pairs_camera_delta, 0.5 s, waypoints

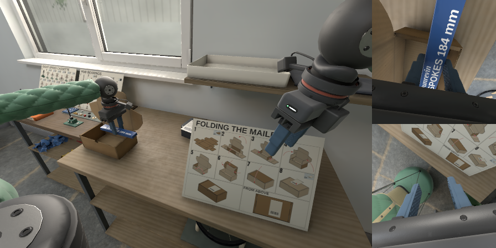R 196 41 336, -9 74 67, 88 -25 40, 48. L -323 27 777, 1 84 53, -39 50 -77, 33. Base. Camera 1326, 0 -85 -52

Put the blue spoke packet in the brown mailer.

R: position x=+0 y=+0 z=+0 | L: position x=-98 y=+18 z=+47 rotation rx=-0.6 ry=+0.2 rz=+0.8 grip=-12 | base forward=+0 left=+0 turn_left=+0.0
